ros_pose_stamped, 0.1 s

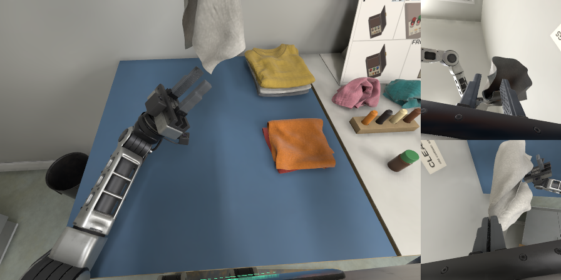R 478 -29 605, 43 34 -84, -89 1 -45, 2. L 443 -15 280, 23 -75 61, 96 29 0, 34. Base. Head -5 55. Camera 112 -6 545, 57 -5 -82, -9 -100 0
right_pose: {position: {x: 0.4777, y: -0.0287, z: 0.6045}, orientation: {x: -0.701, y: 0.653, z: -0.045, w: 0.281}}
right_gripper: {position: 0.0025}
left_pose: {position: {x: 0.4427, y: -0.0148, z: 0.2798}, orientation: {x: 0.261, y: 0.354, z: -0.535, w: 0.722}}
left_gripper: {position: 0.0341}
base: {forward: 0.0000, left: 0.0000, turn_left: 0.000}
head: {pan: -0.088, tilt: 0.959}

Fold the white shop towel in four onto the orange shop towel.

right_pose: {position: {x: 0.4778, y: -0.0288, z: 0.6046}, orientation: {x: -0.701, y: 0.654, z: -0.045, w: 0.282}}
left_pose: {position: {x: 0.4476, y: -0.0273, z: 0.2898}, orientation: {x: 0.260, y: 0.354, z: -0.535, w: 0.722}}
base: {forward: -0.0002, left: 0.0000, turn_left: 0.000}
